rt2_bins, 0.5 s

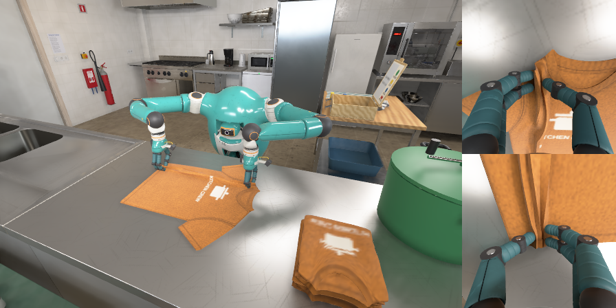R 493 -210 16, 0 0 -100, 100 1 0, 15, tips 0 -15 141, 12 17 144, -12 17 143. L 493 215 15, 0 0 -100, 100 1 0, 13, tips 0 14 141, 12 -16 144, -12 -16 144. Base. Camera 1237 402 576, -83 -30 -48, -34 94 -1

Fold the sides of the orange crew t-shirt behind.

0 128 128 128 128 128 128 226 128 128 130 128 127 129 128 127 129 128 128 128 128 128 128 205 128 135 131 128 124 130 128 124 131 128 128 128
